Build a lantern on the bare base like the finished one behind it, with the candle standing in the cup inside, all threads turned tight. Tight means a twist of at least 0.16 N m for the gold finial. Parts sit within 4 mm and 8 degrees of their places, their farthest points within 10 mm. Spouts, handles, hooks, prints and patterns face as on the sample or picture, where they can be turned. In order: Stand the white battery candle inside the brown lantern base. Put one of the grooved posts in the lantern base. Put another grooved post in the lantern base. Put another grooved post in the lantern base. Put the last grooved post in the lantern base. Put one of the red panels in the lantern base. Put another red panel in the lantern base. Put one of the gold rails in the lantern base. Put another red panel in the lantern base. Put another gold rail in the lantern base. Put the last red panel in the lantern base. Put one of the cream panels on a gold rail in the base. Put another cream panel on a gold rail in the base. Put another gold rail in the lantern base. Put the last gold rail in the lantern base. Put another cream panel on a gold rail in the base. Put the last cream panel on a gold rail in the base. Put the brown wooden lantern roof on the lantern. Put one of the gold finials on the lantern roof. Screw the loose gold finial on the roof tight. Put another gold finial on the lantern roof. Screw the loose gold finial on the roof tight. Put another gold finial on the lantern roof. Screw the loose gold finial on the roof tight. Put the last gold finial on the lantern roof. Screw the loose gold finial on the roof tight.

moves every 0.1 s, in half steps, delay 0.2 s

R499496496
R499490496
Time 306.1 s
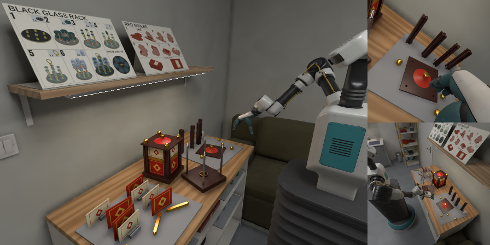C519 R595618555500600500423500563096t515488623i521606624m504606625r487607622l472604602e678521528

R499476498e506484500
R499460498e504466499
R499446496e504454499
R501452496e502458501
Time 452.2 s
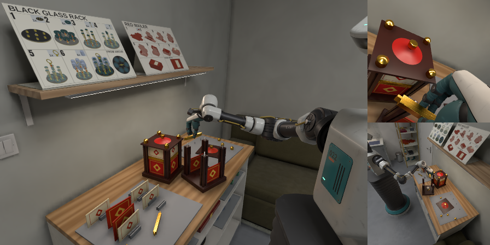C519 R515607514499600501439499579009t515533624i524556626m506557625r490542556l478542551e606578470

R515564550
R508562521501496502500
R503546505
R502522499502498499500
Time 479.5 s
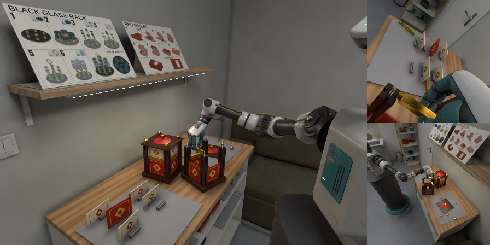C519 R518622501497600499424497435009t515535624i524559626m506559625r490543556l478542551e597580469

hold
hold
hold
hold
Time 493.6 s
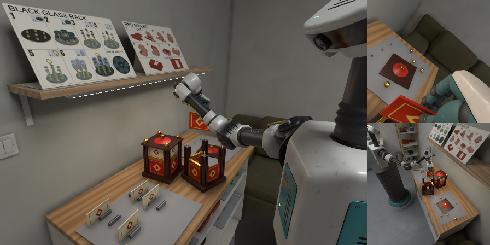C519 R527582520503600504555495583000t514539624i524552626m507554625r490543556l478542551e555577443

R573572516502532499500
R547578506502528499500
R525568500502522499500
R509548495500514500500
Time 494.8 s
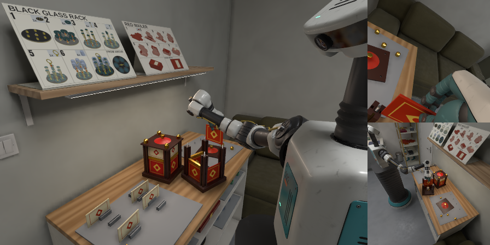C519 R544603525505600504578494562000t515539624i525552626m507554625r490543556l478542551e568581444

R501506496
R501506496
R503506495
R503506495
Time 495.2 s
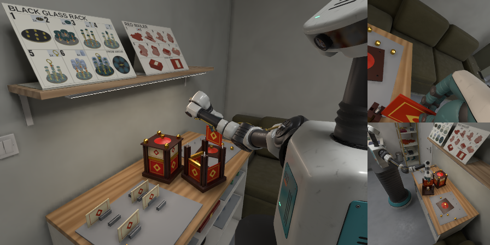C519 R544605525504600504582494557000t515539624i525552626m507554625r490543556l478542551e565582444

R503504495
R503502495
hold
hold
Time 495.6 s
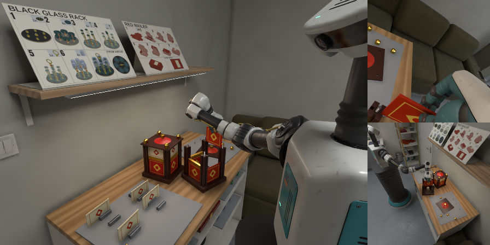C519 R544607525505600504582494557000t515539624i525552626m507554625r490543556l478542551e566582443

hold
R501504496
R501518496
R501540496
R503558497
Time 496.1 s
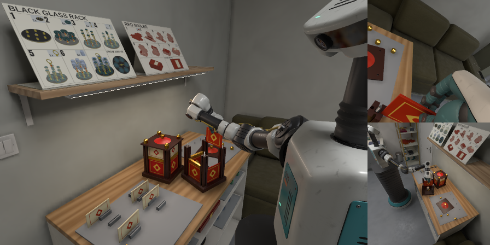C519 R544609525504600504582494557000t515539624i525552626m507554625r490543556l478542551e566583443

R501574496
R501582496501500502500
R501584496
R501582496
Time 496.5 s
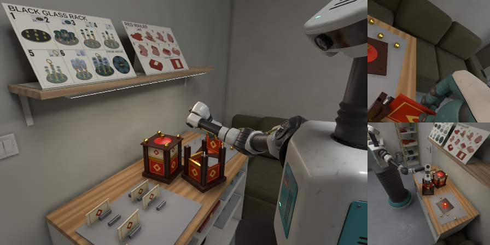C519 R544623525504600504582494557000t515539624i525552626m507554625r490543556l478542551e567588441

R501580496
R501578496
R501566496
R503552495
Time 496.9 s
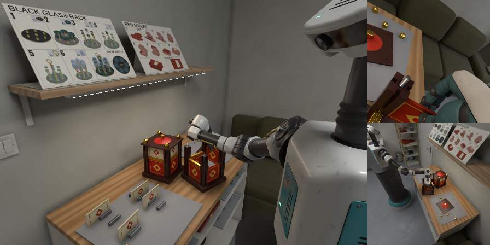C519 R544640525504600504582494557000t515539624i525552626m507554625r490543556l478542551e564594437

R503536495
R501528496
R501518496
R501514496
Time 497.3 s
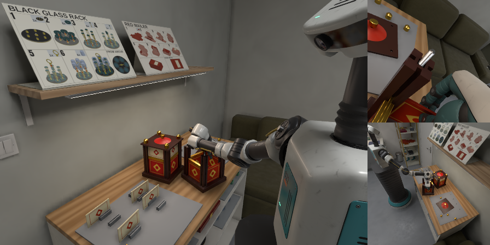C519 R544649525504600504582494557000t515539624i525552626m507554625r490543556l478542551e560596435

R503506495
R503500495
hold
hold
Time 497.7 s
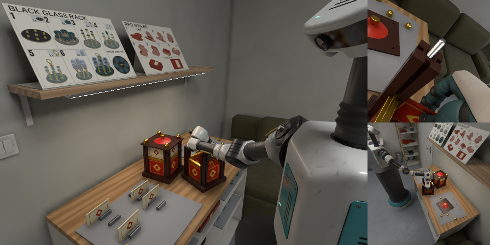C519 R544651525504600505582494557000t515539624i525552626m507554625r490543556l478542551e558596435

Rt502509497i499496499m499496498
Rt501500500i500499500m500499500
Rt500498500i500502500m500502500
Rt500496500i501507501m500504500
Rt500494500i499506499m500508500r500499502l500499501
R501494496t500494500i499508499m500506500r500496503l501497503
Rt500497500i499504499m500503500r500499505l501498506
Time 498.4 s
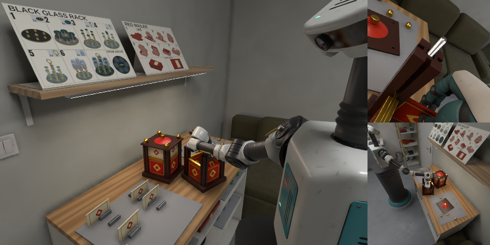C519 R544652525504600504582494557008t515535625i525558626m507558625r490543556l478542551e558596435

Rr500499504l501498505
R503494495t500501500r500501505l500500502
Rm499500501l500500502
R503488495r500500503l500500502
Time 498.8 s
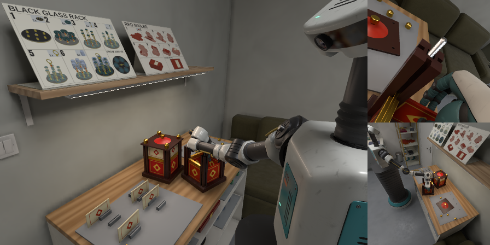C519 R544652525504600505582494557015t515532625i524562625m507562625r490541562l479539556e558596435

R501478496
R501456496r500500502l500500502
R500430494r500499501
R502406493
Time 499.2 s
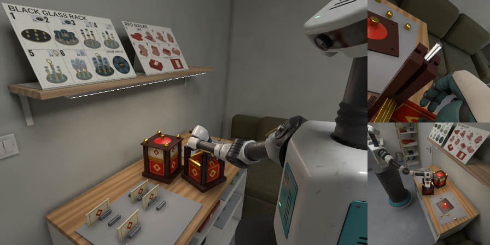C519 R544648525504600505582494557014t515532625i524562625m506562626r490541565l478539559e560596436

R503388495
R496384493500496500500
R482392486500488500500
R462416473498478501500t500499500m500501500
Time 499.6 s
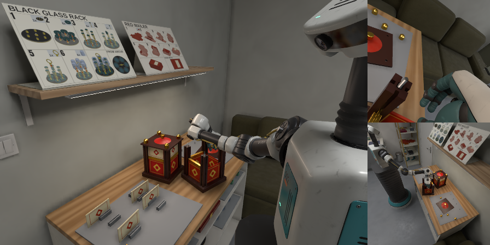C519 R543628524504600505582494557014t515532625i524562625m506562626r490540566l478539560e567590440

R438440461498468501500
R423460450498460501500
R416472448498458501500
R414476449498458501500
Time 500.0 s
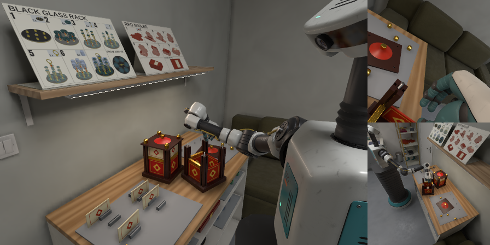C519 R532616518503600505569495572015t515531625i524562625m506563626r490540566l478539560e570589441

R411480447498458501500
R413482447498458501500
R413486447498458501500
R411488447498458501500
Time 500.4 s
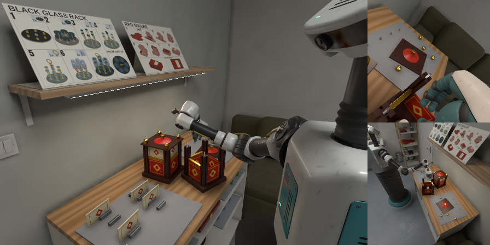C519 R515612508501600504545495589016t515531625i524562625m506563626r490540566l478539560e564594437

R412492449501458502500
R414496449501458502500
R414500449498458501500
R413504447498458501500
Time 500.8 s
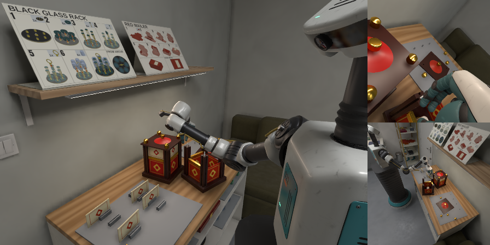C519 R497611499500600504518496598016t515531625i524562625m506563626r490540566l478539560e554599431

R413508447498458501500
R414514449500458500500
R416518450500460500500
R418528449498460501500
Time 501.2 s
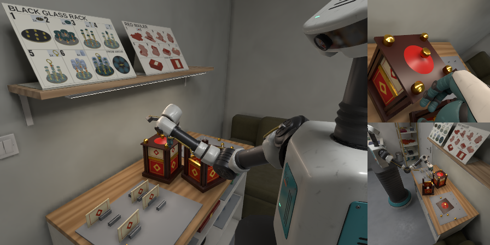C519 R479613489499600503489497599016t515531625i524562625m506563626r490540566l478539560e543602424

R421534451498458501500
R424542454498458501500
R428550457500458500500
R436562461500458500500
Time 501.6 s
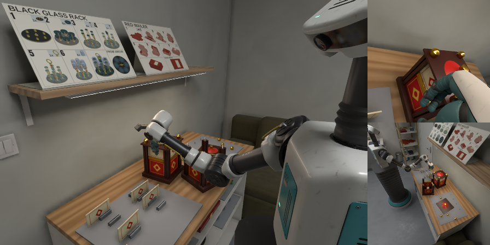C519 R463620480499600501461498592016t515531625i524562625m506563626r490540566l478539560e534605416

R445570463500458500500
R454580469498458501500
R464586474498458501500
R475588484501460502500
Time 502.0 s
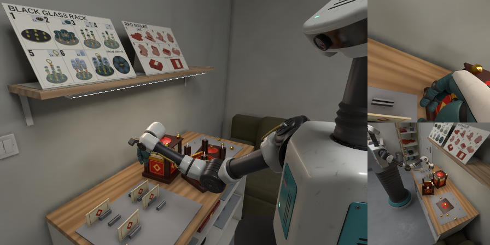C519 R451634473500600501436499577016t515531625i524562625m506563626r490540566l478539560e531606411

R484586488501462502500
R494572491500470500500
R498550494500480500500
R499526498501488502500
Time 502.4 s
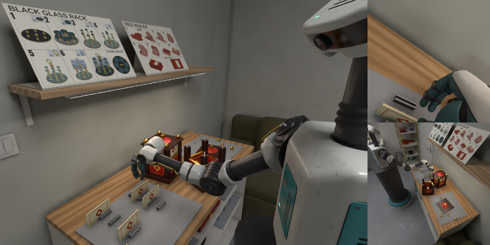C519 R446652471500600500419500558016t515531625i524562625m506563626r490540566l478539560e531607409

R501508498
hold
hold
R503502497499500498500
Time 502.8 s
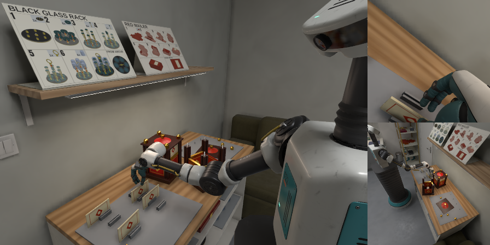C519 R446655471499600500416499554016t515531625i524562625m506563626r490540566l478539560e531607410

R503510497
R501522498
R501530498
R501526498
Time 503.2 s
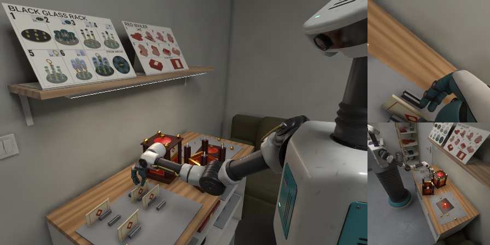C519 R446658471500600500416500553016t515531625i524562625m506563626r490540566l478539560e531607409

R501516498t500506500i499495500m500494500
R501506498
Rt500506500i500494500m500494500
Rt500505500i500494500m500494500
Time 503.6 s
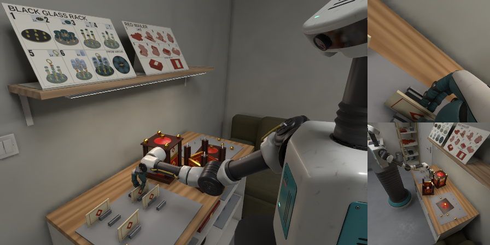C519 R446663471500600500416500554008t515535625i524558626m506558626r490540566l478539560e530607409

Rt500505500i500494500m500494500
Rt500502499i500497499m500498499
Rt501508496i499497498m500497497l501500499
Rt501515494i498495497m500495496r500500497l501500497
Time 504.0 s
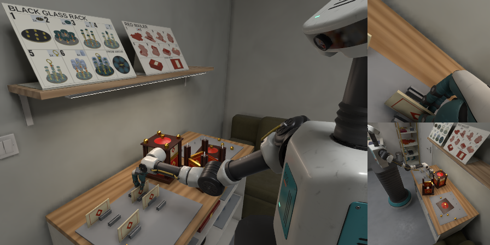C519 R446663471500600500416500554001t515537625i524553626m506554626r490540566l478539560e530607409

R501490498t502519493i498493497m499492496
R501482498t502517494i498492497r500500497l501500497
R504464499t502516494r500500497l501500498
R508444498500502500500m500492496r500500497l500500498
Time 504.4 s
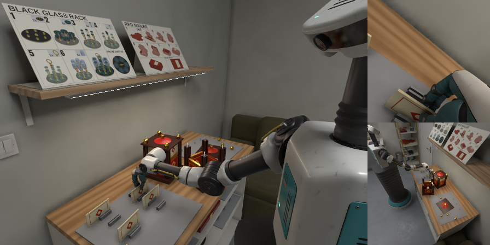C519 R446662471500600500416500554000t515540624i524554625m506554625r490540563l479539556e530607409

R515422502500504500500r500500497l500500498
R524408506500506500500
R534398512502508501500r500501497l500501498
R539396512502508501500
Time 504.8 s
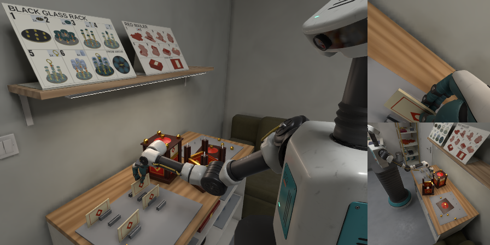C519 R449649472500600500417500556000t515540624i523554625m507554625r491540559l479539554e534608411

R543396513501508502500
R541396514501508502500r499501499l500501499
R543396513500508500500
R543396513502508499500
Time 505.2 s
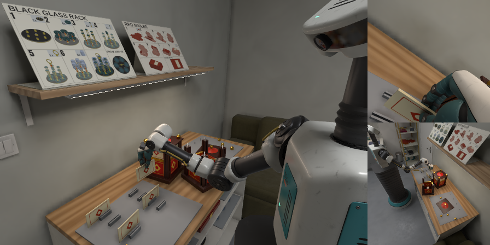C519 R457629475498600502420498560000t515540624i523554625m507554625r490541557l479541552e541607418

R545394515502508501500r500501499l500501499
R545396515501508502500
R543406515501508502500
R539420514500506500500
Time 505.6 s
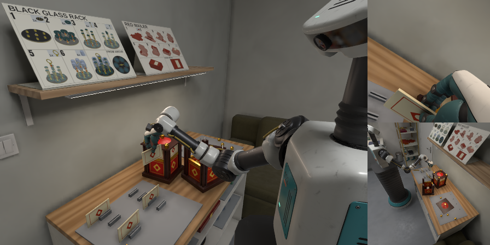C519 R465609478498600503424496565000t515540624i523554625m507554625r490542556l478542551e546601426

R532440510500506500500
R522462506
R515482502
hold
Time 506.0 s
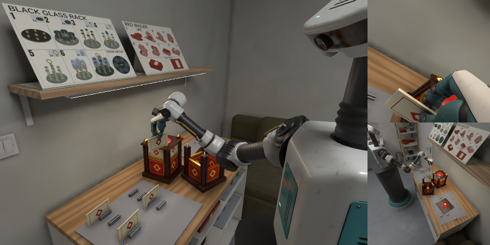C519 R471597481497600503427496568000t515540624i523554625m507554625r490542556l478542551e549596432

hold
hold
B500498499
B498493498
B496486495
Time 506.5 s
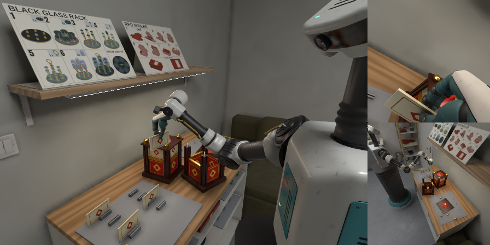C519 R472597481497600503427496568000t515540624i523554625m507554625r490542556l478542551e550595433

B493478492
B491471489
B490467488
B489464487
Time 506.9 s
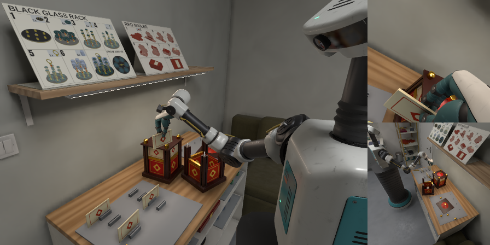C519 R479596489498600503428496569000t515540624i523554625m507554625r490542556l478542551e558595442

B489462487
B489462486
R498494494502500499500 B489464487
B490467488
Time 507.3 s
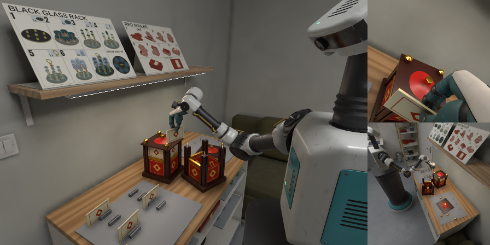C519 R494597507498600503431496572000t515540624i523554625m507554625r490542556l478542551e571595456

B492472490
B494478492
B495485494
hold
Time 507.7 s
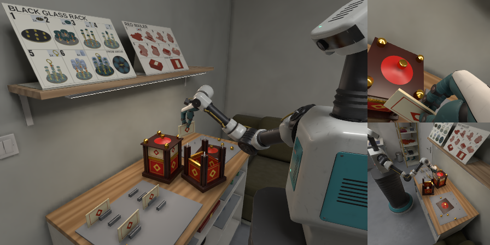C519 R508597522498600504433496574000t515540624i523554625m507554625r490542556l478542551e581595466

hold
R498496492
hold
hold
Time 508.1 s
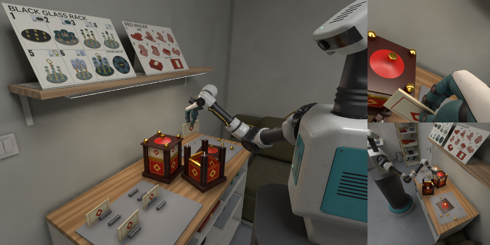C519 R511596523498600504434496575000t515540624i523554625m507554625r490542556l478542551e583596468

hold
hold
hold
hold
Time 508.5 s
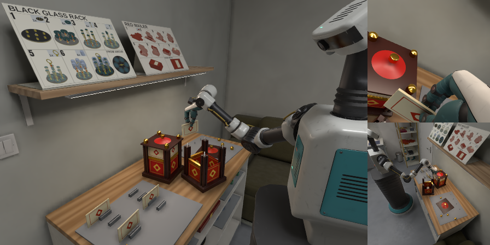C519 R511597524498600503434496575000t515540624i523554625m507554625r490542556l478542551e583595468

hold
hold
R504488499
R506476500
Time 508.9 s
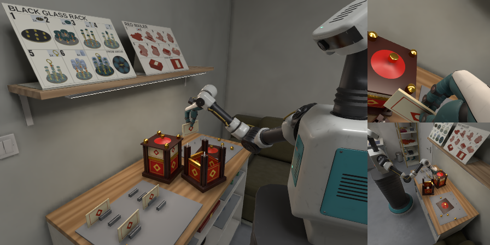C519 R511597524498600504434496575000t515540624i523554625m507554625r490542556l478542551e583595468

R515456500500502500500
R521446503
R535464507502504501500
R544498509502504501500
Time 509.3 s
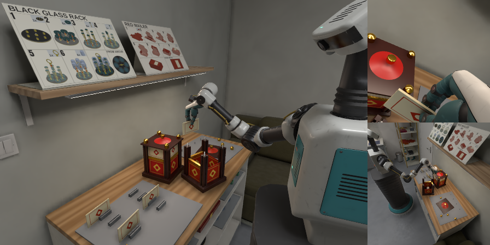C519 R513592524498600504434496575000t515540624i523554625m507554625r490542556l478542551e583592470

R537544507501504502500
R521576503501504502500
R508584500500504500500
R501572498500504500500
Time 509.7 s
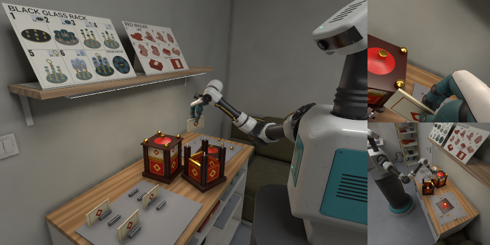C519 R520594526497600505436495577000t515540624i523554625m507554625r490542556l478542551e598591473

R499548496
R499530496
R501512498
R501502498
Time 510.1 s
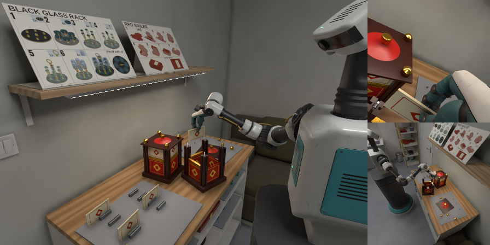C519 R520608526497600505438495578000t515540624i523554625m507554625r490542556l478542551e602595471

hold
hold
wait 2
R498496499
hold
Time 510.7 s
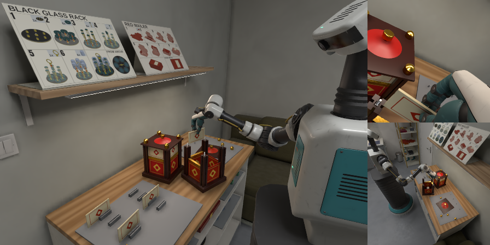C519 R520609526497600505438495578000t515540624i523554625m507554625r490542556l478542551e603595471

hold
hold
R503502497503498503500
R505510495503496505500
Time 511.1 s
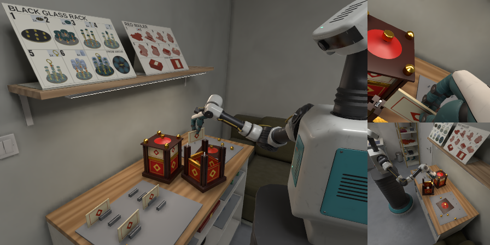C519 R520609526497600505438495578000t515540624i523554625m507554625r490542556l478542551e602595470

R505512495
R501508496
R499508496
R499508496
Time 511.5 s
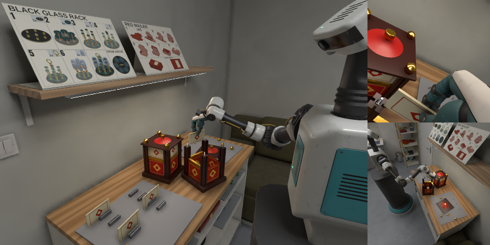C519 R520612526495600506437492577000t515540624i523554625m507554625r490542556l478542551e606595471

hold
hold
hold
R499504498
